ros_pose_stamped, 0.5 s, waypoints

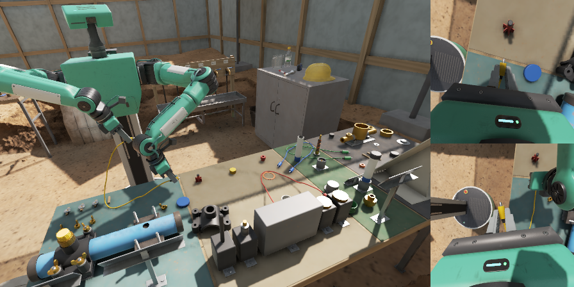R 472 68 231, -12 40 -91, 96 28 0, 13. L 590 214 61, -5 37 -93, 99 12 0, 13. Base. Camera 1329 184 642, -82 25 -51, 33 94 -6
right_pose: {position: {x: 0.4721, y: 0.0678, z: 0.2310}, orientation: {x: -0.586, y: -0.782, z: -0.129, w: 0.171}}
right_gripper: {position: 0.0133}
left_pose: {position: {x: 0.5902, y: 0.2140, z: 0.0611}, orientation: {x: -0.651, y: -0.734, z: -0.127, w: 0.144}}
left_gripper: {position: 0.0133}
base: {forward: 0.0000, left: 0.0000, turn_left: 0.000}

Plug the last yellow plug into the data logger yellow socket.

right_pose: {position: {x: 0.4764, y: 0.0673, z: 0.2413}, orientation: {x: -0.586, y: -0.782, z: -0.129, w: 0.171}}
right_gripper: {position: 0.0000}
left_pose: {position: {x: 0.6194, y: 0.1382, z: 0.1776}, orientation: {x: -0.651, y: -0.731, z: -0.135, w: 0.154}}
left_gripper: {position: 0.0001}
